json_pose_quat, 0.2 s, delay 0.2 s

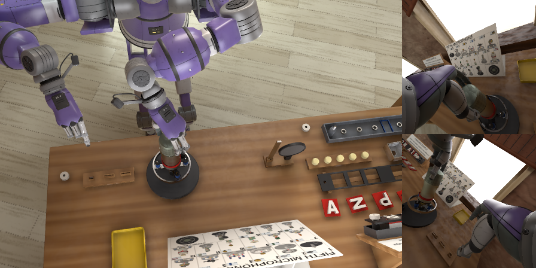R 467 -251 243, 21 7 -98, 92 32 22, 51, tips 15 2 124, 15 91 126, 6 44 74, -10 41 66. L 541 -12 254, 0 -1 -100, -80 -60 0, 64, tips 15 -7 124, 24 -86 126, 6 -86 125, -10 -41 66. Base. Camera 988 -22 1147, -45 10 -89, 17 99 3
{"right": {"position": [0.467, -0.251, 0.243], "rotation": [0.066, 0.576, 0.810, 0.089], "gripper": 0.051, "thumb": [0.015, 0.002, 0.124], "index": [0.015, 0.091, 0.126], "middle": [0.006, 0.044, 0.074], "ring": [-0.010, 0.041, 0.066]}, "left": {"position": [0.541, -0.012, 0.254], "rotation": [0.003, 0.895, -0.446, 0.004], "gripper": 0.064, "thumb": [0.015, -0.007, 0.124], "index": [0.024, -0.086, 0.126], "middle": [0.006, -0.086, 0.125], "ring": [-0.010, -0.041, 0.066]}, "base": [0.000, 0.000, 0.000]}

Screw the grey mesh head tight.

{"right": {"position": [0.467, -0.251, 0.242], "rotation": [0.065, 0.576, 0.810, 0.089], "index": [0.015, 0.092, 0.125], "ring": [-0.010, 0.041, 0.065]}, "left": {"position": [0.541, -0.012, 0.255], "rotation": [-0.001, 0.994, -0.107, 0.000], "middle": [0.006, -0.087, 0.125], "ring": [-0.010, -0.040, 0.066]}}
